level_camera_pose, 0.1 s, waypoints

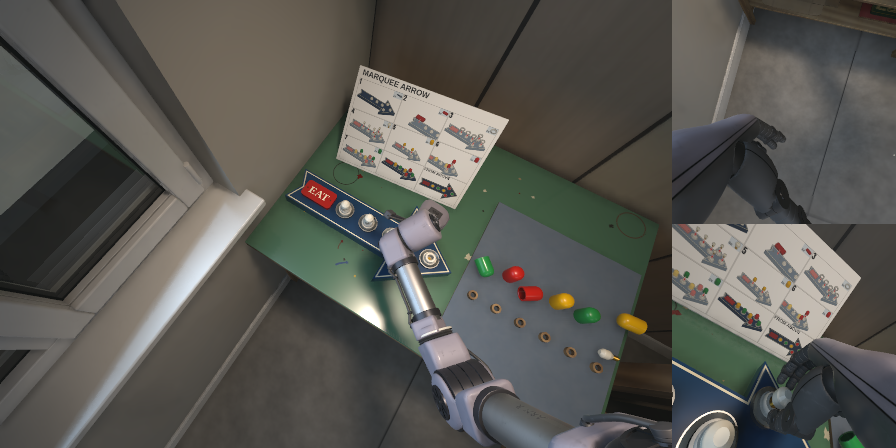R 235 843 328, 0 100 -1, 61 0 79, 34, tips 15 22 124, 23 71 125, 5 71 125, -11 40 66, -27 38 59. L -159 1073 -440, 30 61 -73, 20 -79 -57, 96, tips 15 12 123, 26 -105 124, 5 -106 125, -16 -106 122, -40 -102 103. Base. Camera 1733, 0 93 36, 100 0 0
R559711332500600499561500579034t500500500i500500500m500500500r500500500l500500500 L460768140530561427520421443096t500500500i500500500m500500500r500500500l500500500 B500500500

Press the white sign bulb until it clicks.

R559710332500600500483500598035t500499500m500499500r500500499l500500498 L460768140530561426519421442096
